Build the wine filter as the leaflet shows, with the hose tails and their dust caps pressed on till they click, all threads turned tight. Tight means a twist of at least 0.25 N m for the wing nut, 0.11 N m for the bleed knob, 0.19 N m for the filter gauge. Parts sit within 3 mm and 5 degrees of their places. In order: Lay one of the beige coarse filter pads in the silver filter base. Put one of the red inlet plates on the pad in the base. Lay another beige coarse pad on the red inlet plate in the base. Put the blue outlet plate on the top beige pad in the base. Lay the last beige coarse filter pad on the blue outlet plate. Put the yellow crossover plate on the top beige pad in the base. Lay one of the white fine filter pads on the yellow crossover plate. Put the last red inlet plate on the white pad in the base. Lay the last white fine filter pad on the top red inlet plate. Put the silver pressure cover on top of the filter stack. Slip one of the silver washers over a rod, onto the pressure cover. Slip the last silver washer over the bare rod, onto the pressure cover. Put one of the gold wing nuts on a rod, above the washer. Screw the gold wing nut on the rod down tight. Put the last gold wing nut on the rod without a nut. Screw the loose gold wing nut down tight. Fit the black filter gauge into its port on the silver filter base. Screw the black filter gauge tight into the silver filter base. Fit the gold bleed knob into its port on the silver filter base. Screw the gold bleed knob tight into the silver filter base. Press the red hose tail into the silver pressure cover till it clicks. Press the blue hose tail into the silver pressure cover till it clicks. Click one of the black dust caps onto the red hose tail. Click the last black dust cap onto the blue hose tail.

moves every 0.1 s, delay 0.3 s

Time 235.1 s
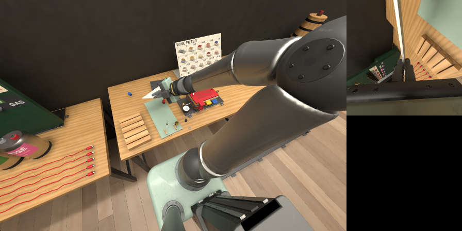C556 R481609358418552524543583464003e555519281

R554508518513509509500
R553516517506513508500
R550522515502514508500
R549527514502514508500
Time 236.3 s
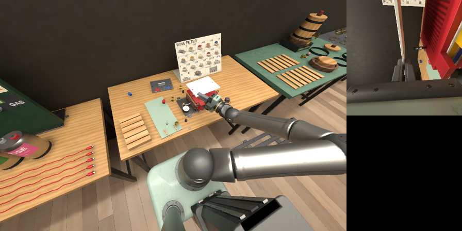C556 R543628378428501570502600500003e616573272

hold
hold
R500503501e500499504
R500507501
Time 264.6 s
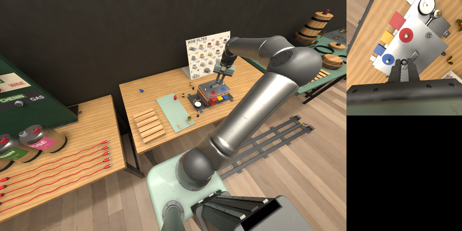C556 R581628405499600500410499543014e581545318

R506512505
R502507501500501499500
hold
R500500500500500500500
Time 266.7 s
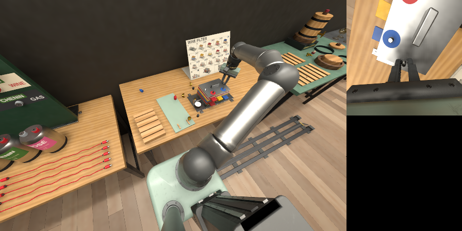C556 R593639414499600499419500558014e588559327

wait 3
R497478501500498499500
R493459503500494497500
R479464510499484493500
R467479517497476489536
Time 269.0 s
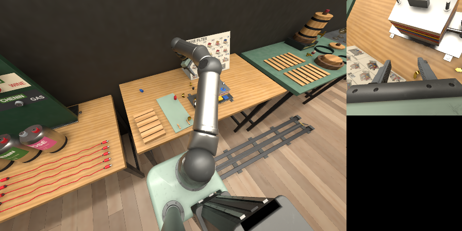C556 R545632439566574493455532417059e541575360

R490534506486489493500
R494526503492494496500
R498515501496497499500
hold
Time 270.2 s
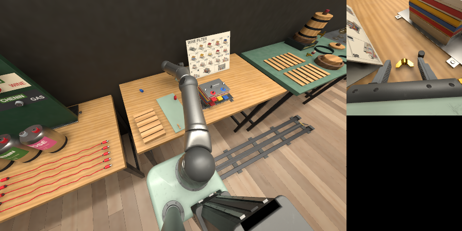C556 R539661443582556492489500401059e524602367

R500500500500500500494
R500500500
R500500500500500500494
hold
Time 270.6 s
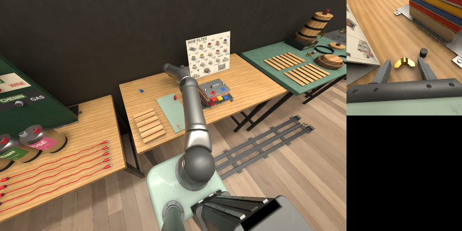C556 R541665443582556491489501401059e525604368

R500500500500500500494
hold
hold
hold
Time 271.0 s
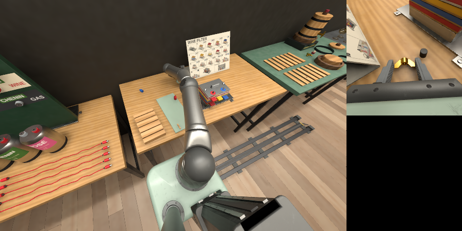C556 R541665443582556491489501401047e525604368

R501480497503501502494
R503460493507502504500
R506454489516504509500
R506459487523506514500
R506462485525508516500
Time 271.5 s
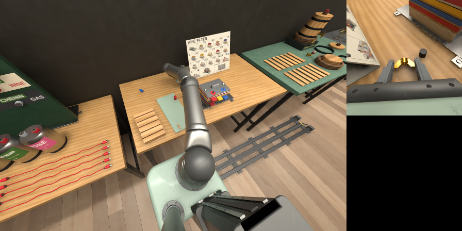C556 R541662442582557492489502401045e527600367

R504467485525509518500
R504472485524510519500e542454463
R506474482522510521500e540459460
R507478480521511522500
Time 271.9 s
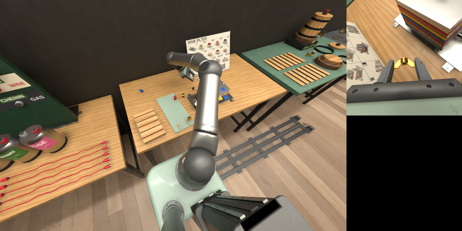C556 R543643437570571506478530407045e547574359

R509482478519512523500
R509487476518512524500
R510491474517512525500
R511494472514513526500
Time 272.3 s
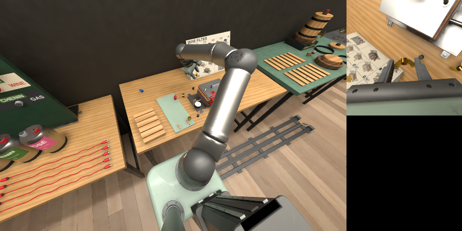C556 R546631429547585525452548427045e565555341

R511497470512513527500
R513499467511513527500
R514500465510512527500
R513503467507510525500
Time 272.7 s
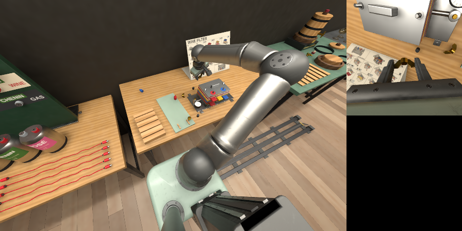C556 R550626417521589540423540451045e582546319

R512506473505507520500
R508509484503504512500
R503512493501502505500
R501509498
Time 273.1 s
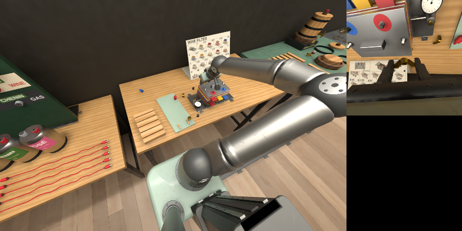C556 R555626404497586551406515469045e597547295

hold
R501500500500500500500
R500500501
hold
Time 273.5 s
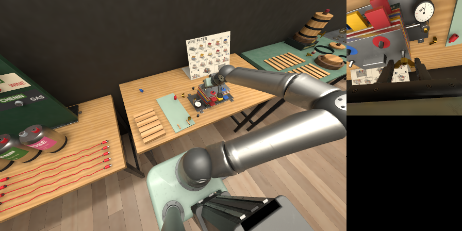C556 R558631397486583554403500475045e601551288

hold
R500502501500500501500
R500504501499500502500
R501505500
R500505500
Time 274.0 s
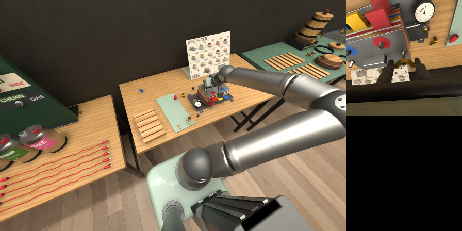C556 R558631397486583554403500475045e601551288

hold
hold
hold
R500504499e503504501
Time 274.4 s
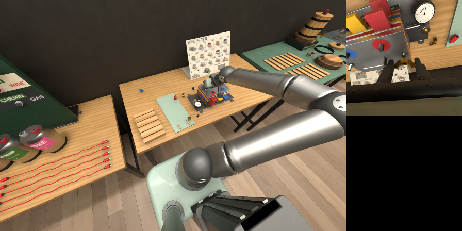C556 R558633398485583553403498475045e602552289

R500508499
hold
R500502500500500500510
R500500499500500500508
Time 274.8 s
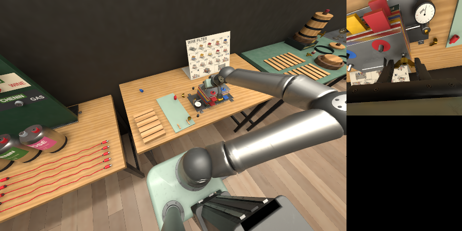C556 R558634398485583554403499475045e603553289

R500498500498500500500
R500491503491500498500
R500484505483500495500
R498487507476500493500
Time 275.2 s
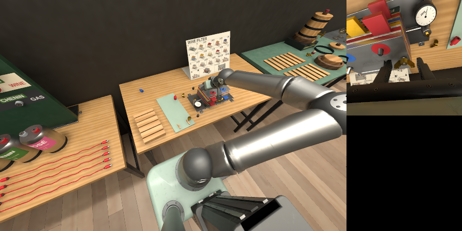C556 R558635398485583554403499475053e603553290

R497496508472500492500
R497509508473499493500
R496517505477500494500
R492514502486500496500
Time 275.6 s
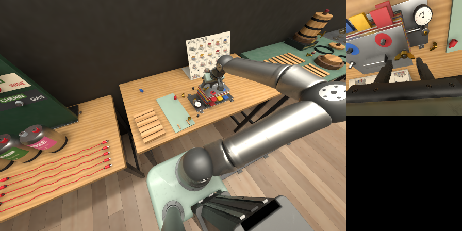C556 R558630400491594533403499475053e599552300

R487505500
R496500491
R507500484
R507500479500497500500
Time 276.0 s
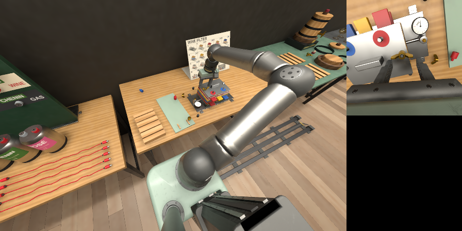C556 R556635402499600501403499475053e591556320

R500500477500494500500e508496482
R490500480500491500500
R484500486500490500500
R480500495500489500500
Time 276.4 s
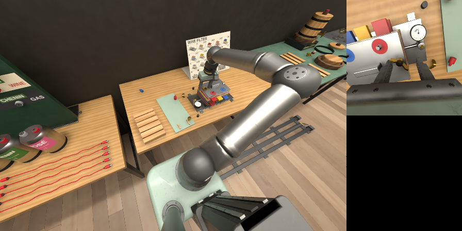C556 R556635396500600500404500473053e592554316

R479499503500488500500
R484500512500488500500
R493500518500489501500
R503500519500489501500
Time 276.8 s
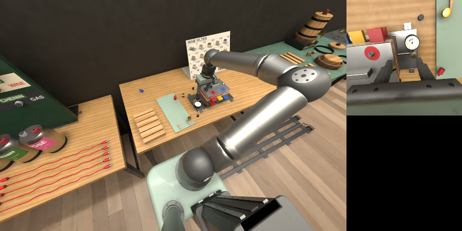C556 R551635390500600500408500461054e593553313

R512500516500489500500
R520500509500489500500
R523500503501488500500
R523500492501488499500
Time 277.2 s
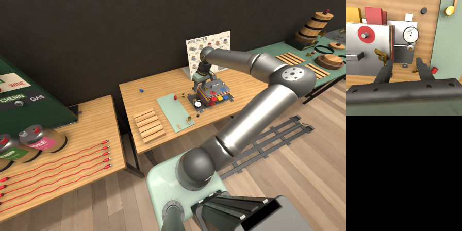C556 R546635395500600500416500445053e592556320

R519500483500489499500
R511500478500489500500
R503500477500489500500
R492500480500489499500e506499488
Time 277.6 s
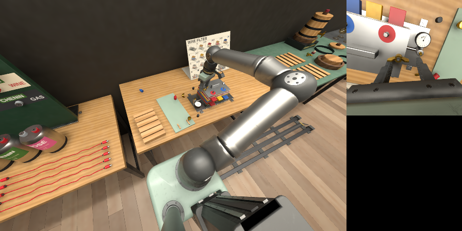C556 R555635397500600500429500429053e596559317

R485500485499489500500
R481500494499489500500
R481500504500489500500
R485500513500489500500
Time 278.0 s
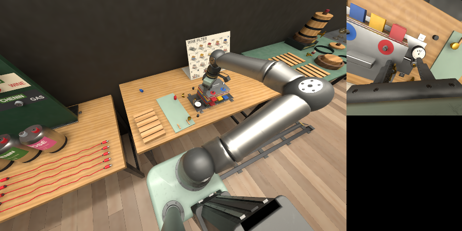C556 R557635388500600501442501418054e600559309

R493500519500489500500
R504501520500488501500
R513500517500488501500
R520500512500489500500
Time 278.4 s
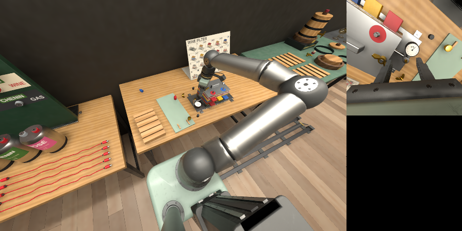C556 R551635388500600500455500411053e598560314

R524500504500489500500
R524500494501489500500
R521500486501489499500
R512500480500489499500
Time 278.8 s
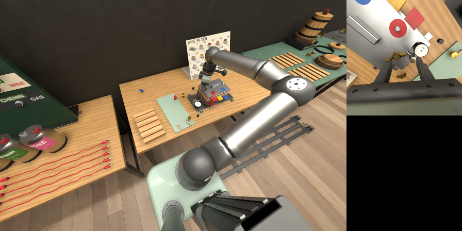C556 R555635395500600499474499404053e599564318

R503500478500489500500
R493500481500489500500e506502488
R485500486499489500500
R482500497499489500500
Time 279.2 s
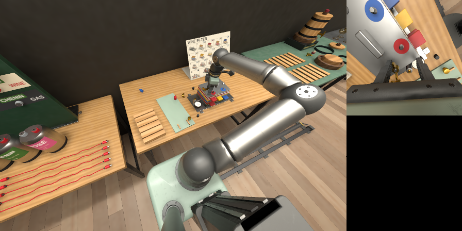C556 R562635392500600500489500401053e604566310

R482500505500489500500
R486500514500488500500
R494500520500488500500
R504500522500489501500
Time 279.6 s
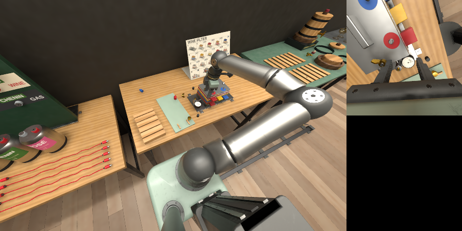C556 R559635385500600500506500400053e605566308

R512500520500489501500
R520500513500489500500
R524500506501489500500
R524500497501489500500
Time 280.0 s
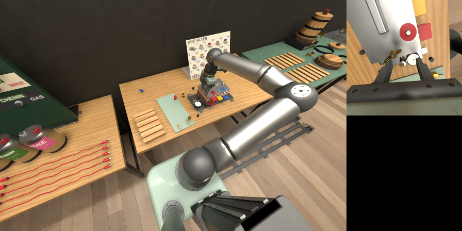C556 R556635393500600500526500403053e603569316

R520500488500489500500e512506484
R511500482500489499500e511504482
R503501479500489499500
R493500482500489500500
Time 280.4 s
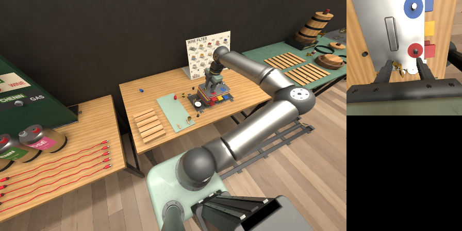C556 R565635395499600500542500409053e605572314

R486500488500490500500
R480500497499492500500
R479500505499495500500
R484500514
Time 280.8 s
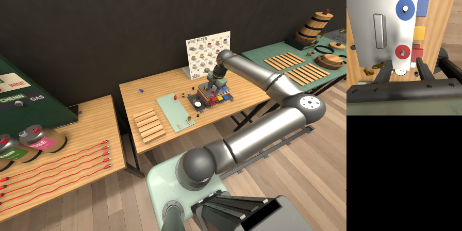C556 R566635388500600501557500418053e609573308

R490500519
R498500522
R507500520501498500500
R504502514501492500500
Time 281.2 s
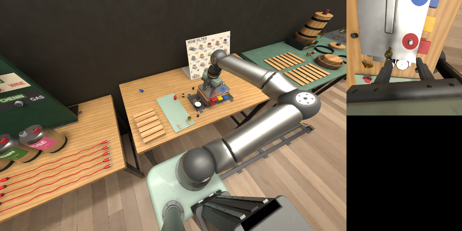C556 R560635388501600500563499423053e606572313

R497504509500487500500
R495503504500490500500
hold
hold
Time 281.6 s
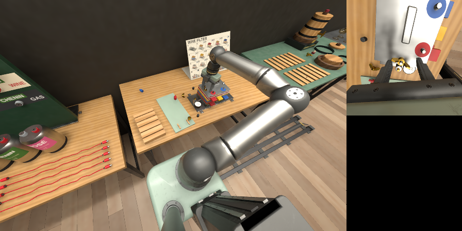C556 R559635397500600500568500426053e604574318

R501500499500494500500e500497498
R501500499500489500500e498492497
R501500499500493500500
R500500500500498500479
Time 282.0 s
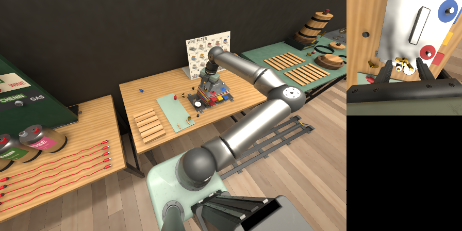C556 R558636398500600500574500433053e603575320

hold
hold
hold
R500499500500504500500
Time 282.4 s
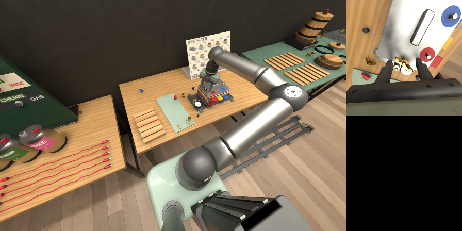C556 R558636398500600500581500441036e603573319

R500499500500523500500
R500500500500543500500
R500500500500552500500
R500500500500553500500
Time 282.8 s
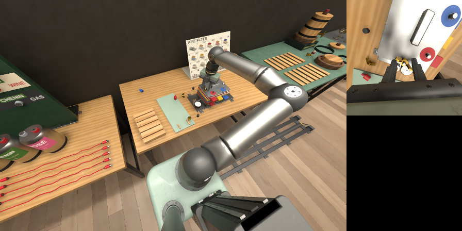C556 R558636398500600500579500439032e603573319

R500500500500553500500
R500500500500554500500
R500500500500554500500
R500500500500554500500e489484498
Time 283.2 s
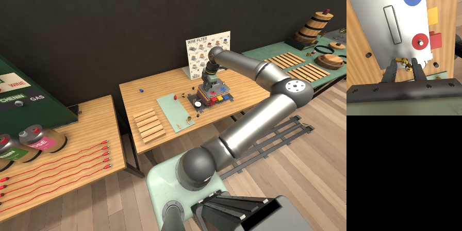C556 R558636398500600500518500402033e599566318

R500500500500554500500
R500499500500550500500
R500499500500531500500
R500499500500511500500
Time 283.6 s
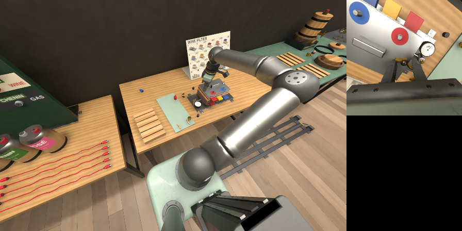C556 R558636398500600500440500420033e594558317

R500499500500503500500
hold
R500499500500502500511
hold
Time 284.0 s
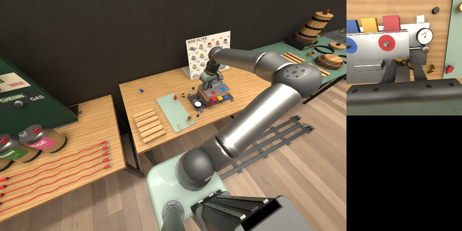C556 R558636398500600500410500456033e591553317

hold
hold
R500497500
R497481501500505501500
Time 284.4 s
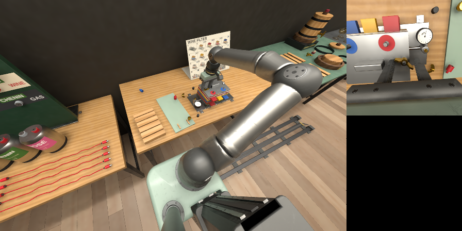C556 R558636398500600500410500457044e591553317

R491465503499512502515
R481469507499521503500
R473482511499528504500
R471493511498532504500
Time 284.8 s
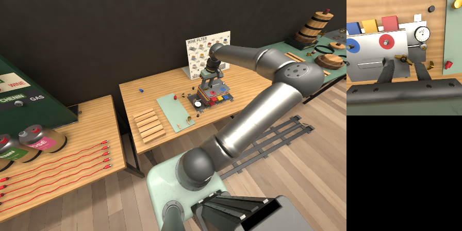C556 R557630398499600500407499463047e590551316

R472499510497533504500
R474506510497533505500
R476510510497532505500
R479515508496532504500
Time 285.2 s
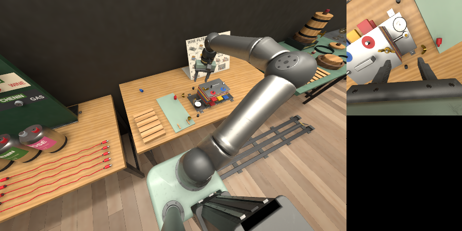C556 R546623402493600499400493506059e582546319

R482518507496532504500
R486521505495532505500
R488523504494532505500
R488526505494532504500
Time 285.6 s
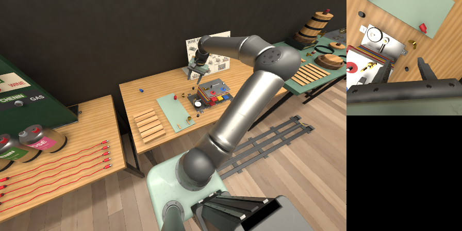C556 R536628406486599499416489553059e576546325

R489527504494532504500
R489530503493532505500
R490532503493530504500
R493530503494523503500
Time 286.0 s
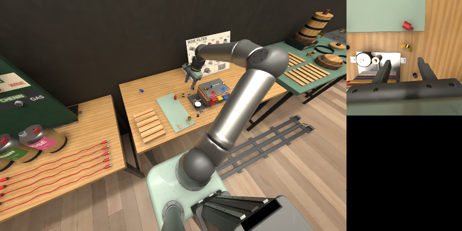C556 R530639408479598499453491588059e573548330

R495526502496515502500e507516511
R498516501498507501500e508513506
hold
hold
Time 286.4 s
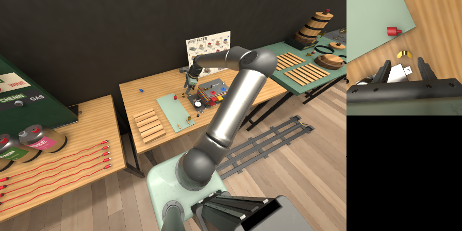C556 R526653410473596499491499600059e572553336

hold
R498514500
R497528500500501499500
R497526500
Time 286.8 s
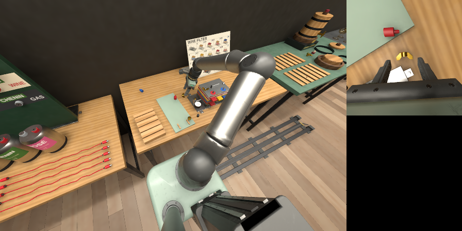C556 R526655410472596499495500600059e573556337

R498516499e504510505
R499508500e505507502
hold
hold
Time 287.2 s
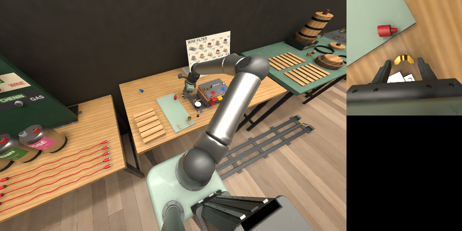C556 R525664410473596499496500600059e573560340

R500500500500500500494
hold
hold
R500500500500500500494
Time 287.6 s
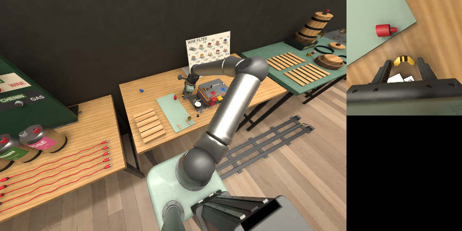C556 R524666410473596499496500600059e574562341

hold
R500500500500500500494
hold
hold
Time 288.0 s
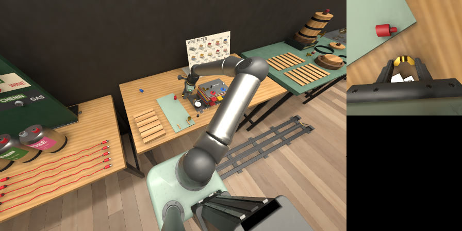C556 R524666410473596499496500600047e574562341

hold
R500500500500500500494
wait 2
R500478500502498500500
R501457501506495500500
R503447501513489501500
R506447504519483501500
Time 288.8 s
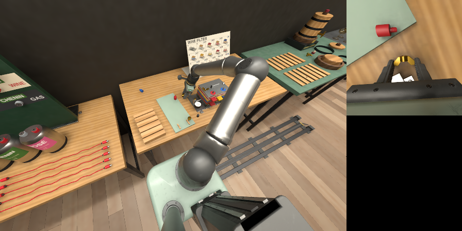C556 R524666410473596499496500600045e574562341

R511450503522480499500
R515456504523479497500
R520462504523480496500
R526468503523480495500
